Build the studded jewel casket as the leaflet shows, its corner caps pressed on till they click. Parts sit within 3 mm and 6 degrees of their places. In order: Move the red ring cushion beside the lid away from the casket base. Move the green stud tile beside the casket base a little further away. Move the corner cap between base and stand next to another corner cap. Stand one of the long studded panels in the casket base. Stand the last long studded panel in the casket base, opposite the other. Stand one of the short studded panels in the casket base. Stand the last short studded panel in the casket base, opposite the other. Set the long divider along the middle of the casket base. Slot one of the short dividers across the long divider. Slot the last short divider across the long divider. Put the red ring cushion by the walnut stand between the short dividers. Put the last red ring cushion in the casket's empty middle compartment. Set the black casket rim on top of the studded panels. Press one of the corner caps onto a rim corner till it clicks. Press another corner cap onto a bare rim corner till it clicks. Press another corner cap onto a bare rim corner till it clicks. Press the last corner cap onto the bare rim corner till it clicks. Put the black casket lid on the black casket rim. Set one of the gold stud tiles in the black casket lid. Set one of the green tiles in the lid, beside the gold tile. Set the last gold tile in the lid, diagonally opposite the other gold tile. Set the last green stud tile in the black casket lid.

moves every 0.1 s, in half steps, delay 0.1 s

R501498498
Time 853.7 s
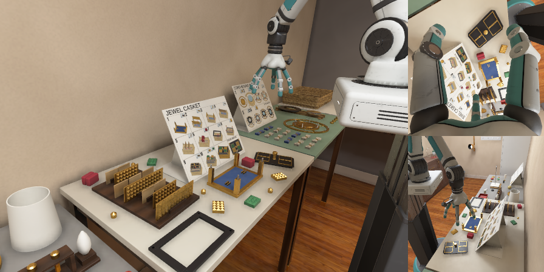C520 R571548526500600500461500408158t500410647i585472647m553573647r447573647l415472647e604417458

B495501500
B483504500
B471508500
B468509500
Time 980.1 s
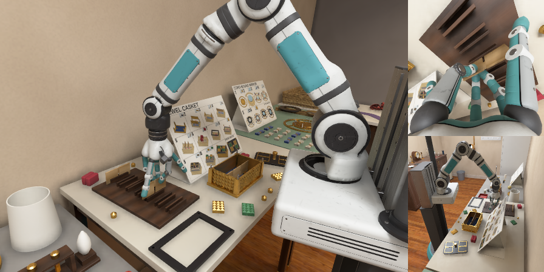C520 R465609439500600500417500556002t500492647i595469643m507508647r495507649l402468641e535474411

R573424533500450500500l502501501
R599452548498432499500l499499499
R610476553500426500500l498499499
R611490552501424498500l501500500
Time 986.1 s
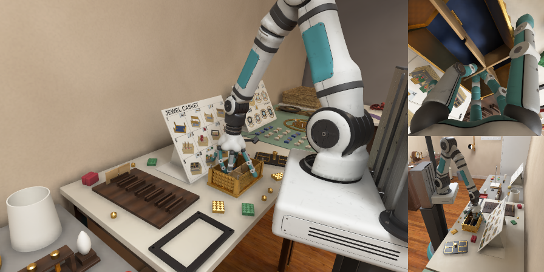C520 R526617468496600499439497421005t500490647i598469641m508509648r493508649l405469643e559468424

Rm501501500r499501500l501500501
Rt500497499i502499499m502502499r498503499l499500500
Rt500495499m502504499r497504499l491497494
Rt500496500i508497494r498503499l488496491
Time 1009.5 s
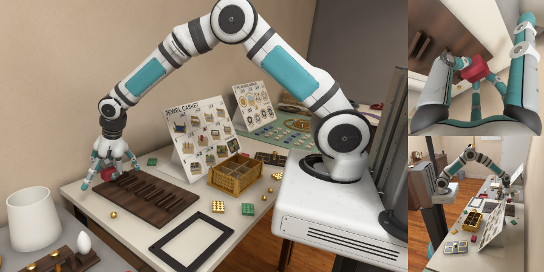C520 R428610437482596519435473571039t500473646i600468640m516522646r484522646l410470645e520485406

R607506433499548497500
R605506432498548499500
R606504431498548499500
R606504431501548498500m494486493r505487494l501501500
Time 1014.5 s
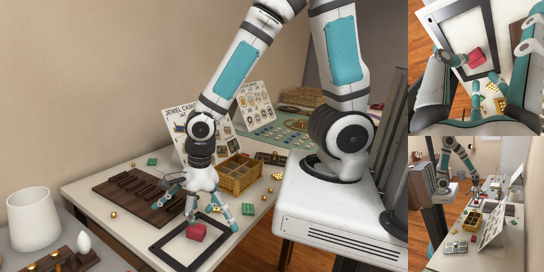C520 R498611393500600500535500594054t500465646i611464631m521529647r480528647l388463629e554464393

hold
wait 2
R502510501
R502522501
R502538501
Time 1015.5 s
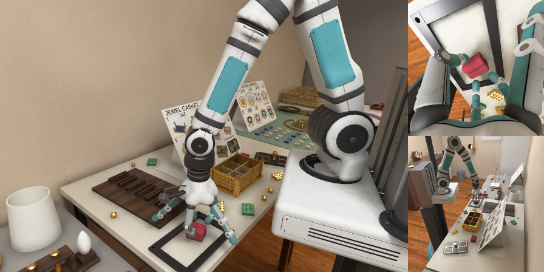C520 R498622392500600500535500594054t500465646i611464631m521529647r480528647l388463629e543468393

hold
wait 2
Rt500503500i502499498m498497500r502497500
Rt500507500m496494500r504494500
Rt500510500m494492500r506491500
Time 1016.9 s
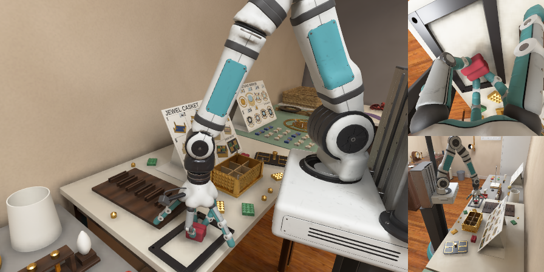C520 R498623392500600500535500594036t500473646i604466637m515521646r486521646l395466635e542468393

Ri495502503r506487493l506502504
Ri495502504l506502504
R502490501m494488494l506502504
R502478501i496501502l507502504
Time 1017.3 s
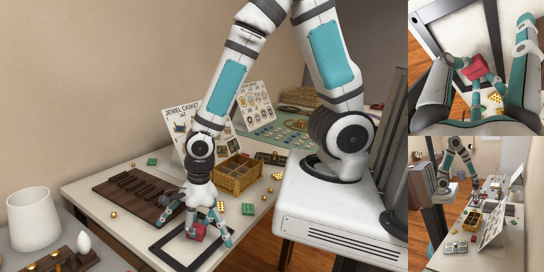C520 R498622392500600500535500594036t500473646i599468641m515521646r486521646l402468641e543468393

R505456507500498500500i501500499r506487494l507502504
R510430519500494500500
R519422545500482500500m494487494r505486494l504502502
R529436575500468500500
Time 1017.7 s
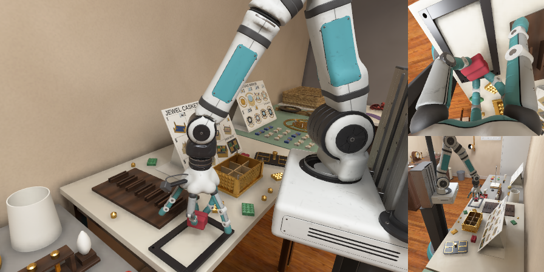C520 R500609397500600500529500596037t500473646i595469643m515521646r485521646l409470644e557463394

R539456599500458500500
R544474611500452500500
R545482614501450498500
R545486614503450499500
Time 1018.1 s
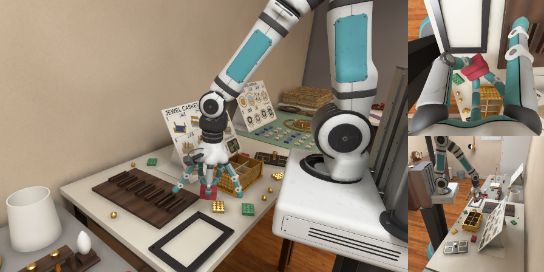C520 R509602422499600499492501600037t500473646i595469643m515521646r485521646l410471645e568460397

R544486615503450499500m495487494l501500500
R544486615503450499500
R544486615503450499500
R544486615503450499500
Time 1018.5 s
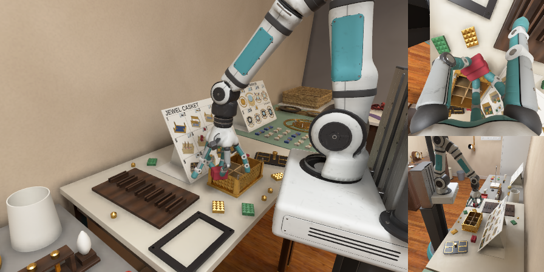C520 R517599443499600499460500592037t500473646i595469643m515521646r485521646l411471645e570460401

R546486616501450498500
R546486616502450496500m496486494r504486493
R542494607504454497500
R535512594503460499500
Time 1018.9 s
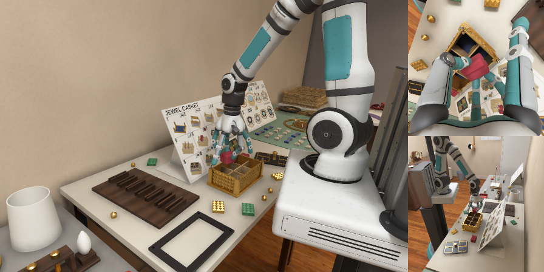C520 R527597469499600499428500570037t500473646i595469643m515521646r485521646l411471645e569462409

R525526566503470499500
R513532535503484499500
R504524509
R502512501
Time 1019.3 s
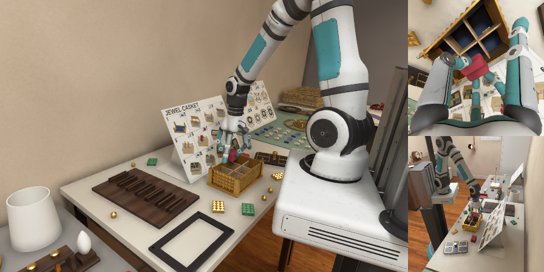C520 R529602476500600500421500562037t500473646i595469643m515521646r485521646l411471645e565464418

hold
hold
Rm497486494r503486494
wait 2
R501500498
hold
R501500498
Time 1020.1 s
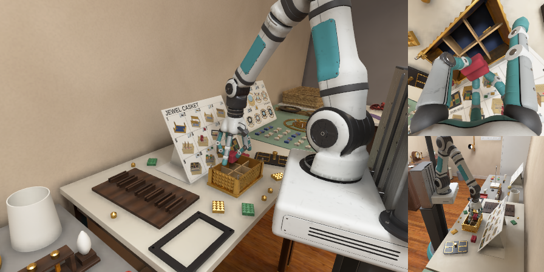C520 R529603476500600500421500562037t500472646i595469643m515521646r485521646l411471645e565464418

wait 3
Rt500519490m497486494r502485494
hold
hold
R500500500498500499500
R498500499499500497500
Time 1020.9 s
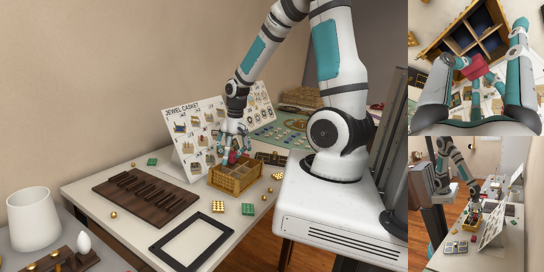C520 R529603476500600500421500562037t500472646i595469643m515521646r485520646l411471645e565465418

R498500499499500497500
R498502499499500497500
R500508500499500497500m498486494
R500514500
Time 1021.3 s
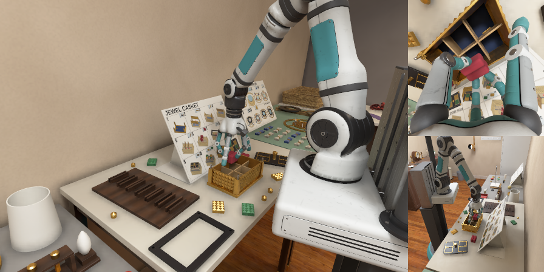C520 R528604476502600499422502562037t500472646i595469643m515521646r485520646l411471645e564465419

R500516500
R501518498
R503518499
R503516499
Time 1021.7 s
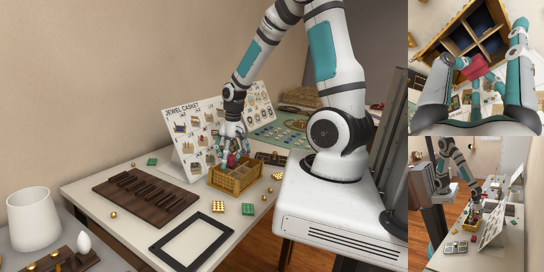C520 R528608476503600499422502562037t500472646i595469643m515521646r485520646l411471645e562467422

hold
hold
Rt500520490m499485495r501485495
hold
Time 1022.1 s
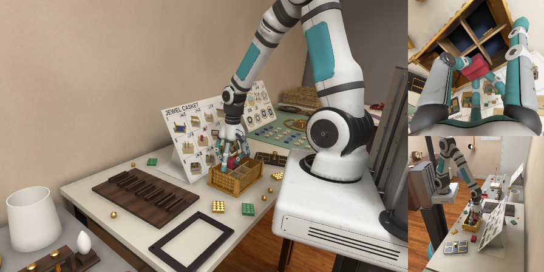C520 R528609476502600499422502562037t500472646i595469643m515521646r485520646l411471645e561467423

Rt500515493i504499498m497491496r501489496
R500500500t500505498i501499499m500496499r500496499
Rt500499500i499500500m500500499r500500499
Rm501500500
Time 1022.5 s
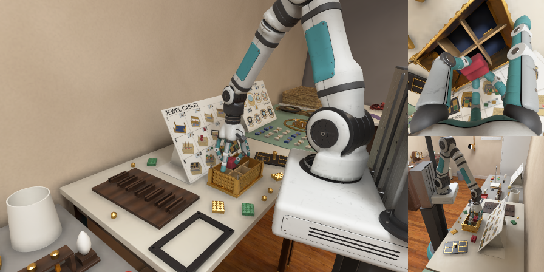C520 R528609476502600499422502562038t500471647i596469643m515521646r484521647l411471645e561467423

Ri497501502m501501500r499501500
Rt500500499m501501500r499501500
Rt500498499i501500500m503503500r497504500l496499498
Rt500494499i509497494m506507500r494508500l490497495
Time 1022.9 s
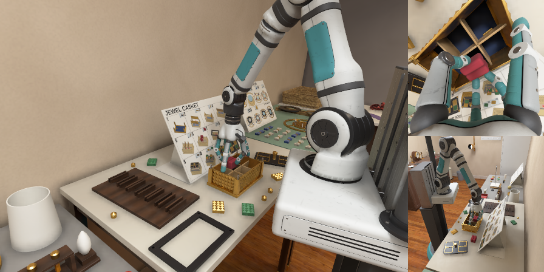C520 R528609476502600499422502562042t500469646i594470644m516523646r484523646l411471645e561467423

Rt500490500m508510500r493510500l487496492
Rt500493500i512496491l487496492
Ri508497494m505506500l489496492
Rt500499500i505498496m501502500l492497494
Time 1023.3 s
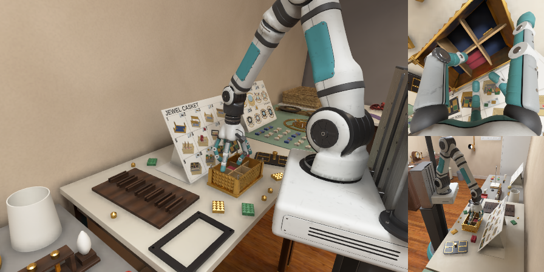C520 R528609476502600499422502562062t500461646i604466637m523532646r477532646l397467637e561467423

Ri504499496l493497495
Ri504499496l495498496
Ri506498494l496499497
Ri506498494
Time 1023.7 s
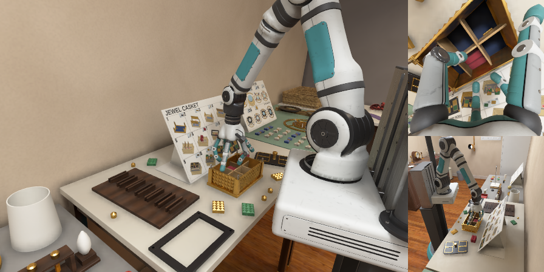C520 R528609476502600499422502562065t500460646i607465634m524533646r477533646l387463629e561467423

hold
R503496499
R503484499
R506470501500506500500t500501500r501499500
R523460504500528500500t500504500m498497500r502496500
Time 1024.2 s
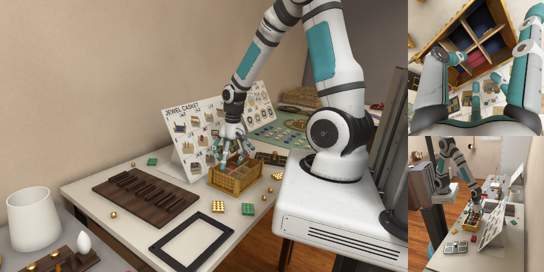C520 R529606476502600499422502563064t500460646i608465634m524533646r477532646l387463629e563466421

R542458507500552500500
R559474509500572500500t500503500r502497500
R567492511500582500500r501499500
R567502514502586501500t500507498i503499497m497495499r504495498l502500502
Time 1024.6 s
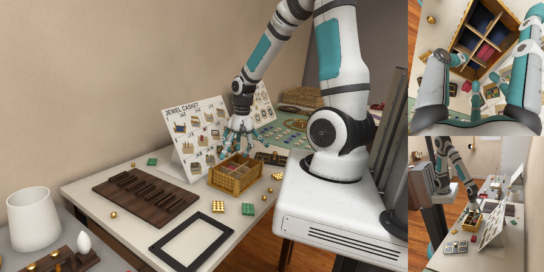C520 R540601478501600498461502592057t500464646i608465634m522530646r479529646l387464629e569464417

R567502514502586501500t500500501i505498495m499499500r501500500l501500500
R562502516500586500500t500503500i504499496m499498500r502498500l501500500
R553502520500586500500t500497501m500501501r499502501l499500499
R543504526501586498500
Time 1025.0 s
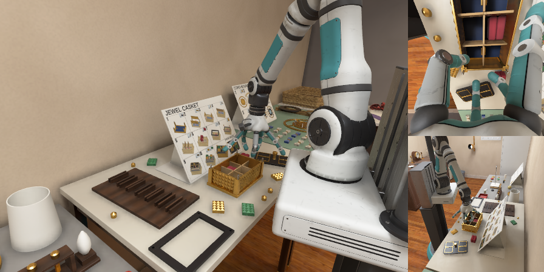C520 R553602482499600498524502597052t500467646i608465633m520528646r481527646l388464630e573463418

R535502533501586498500
R524502536501586498500
R515504540500586500500
R505502546501586498500i504498497
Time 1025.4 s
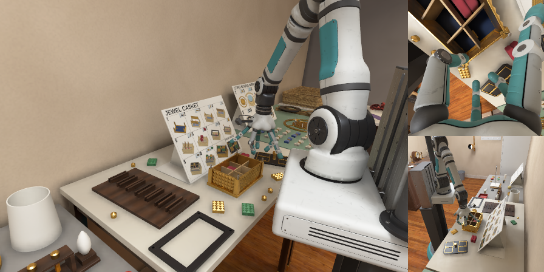C520 R558602489499600499578502563054t500465647i608465634m520529647r480528646l387464629e574465423

R494502552501586498500
R484502558503586499500i504499496
R480502562503586499500i503499497
R475502562500586500500
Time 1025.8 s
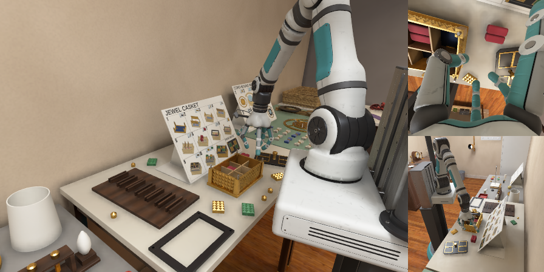C520 R555603503500600500600500496054t500465647i612464630m520529647r480528646l387464629e572469431

R475506559500586500500
R476518556501580498500
R480530548503568499500
R488534530502542501500
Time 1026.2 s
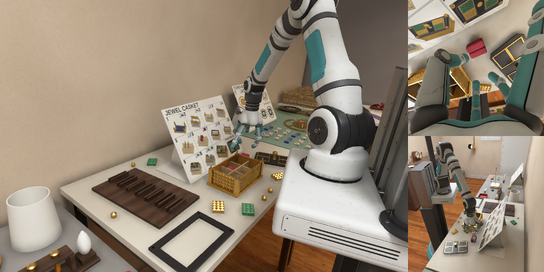C520 R550607514500600500586500448054t500465647i613463629m520529647r480528646l387464629e568475442

R496530511502518501500
R500516500
R501504498
hold
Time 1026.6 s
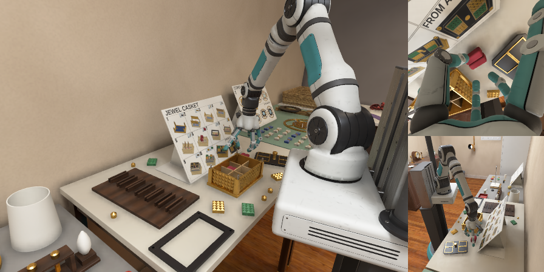C520 R550612516500600500581500442054t500465647i613463629m520529647r480528646l387464629e568477445

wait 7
R499496497
hold
hold
hold
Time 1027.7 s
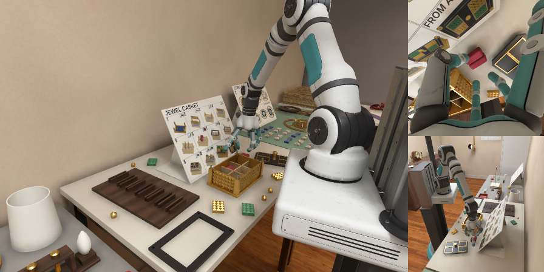C520 R549611515500600500581500442054t500465647i613463629m520529647r480528646l387464629e568477445

R502510496
R502522496
R502536496500498500500
R501546498
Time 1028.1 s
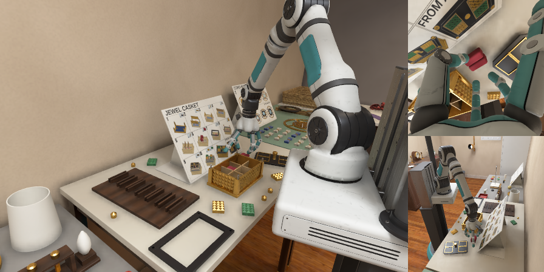C520 R550616515500600500582500442054t500465647i613463629m520529647r480528646l387464629e567479447

R501540498
R501528498
R501512498
hold
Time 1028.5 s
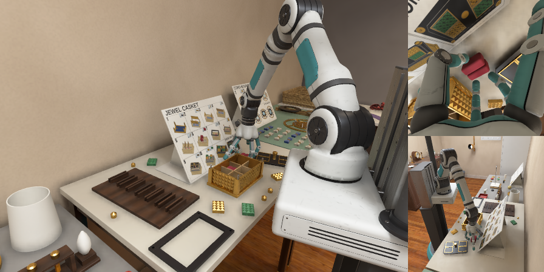C520 R550623515500600500582500442054t500465647i613463629m520529647r480528646l387464629e566483451

hold
Rt500502500m499498500r500499500
Rt500505500m497496500r502496500
Rt500508500m495493500r505493500
Rt500510500m494492500r506492500
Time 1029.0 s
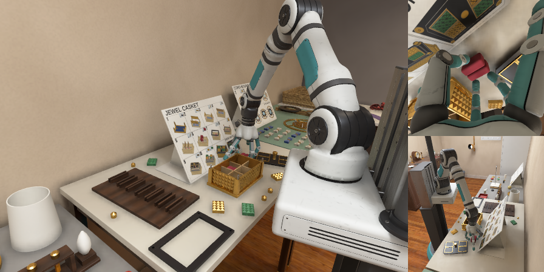C520 R550623515500600500582500442046t500470647i613463629m518525647r482525646l387464629e566482451

Rt500508500m496493500
Rt500504498i499501501m498497498r502497498l501500501
Rt500510494i495502505m495492495r505493495l506502505
Rt500516490i494502505m492488492r508488492
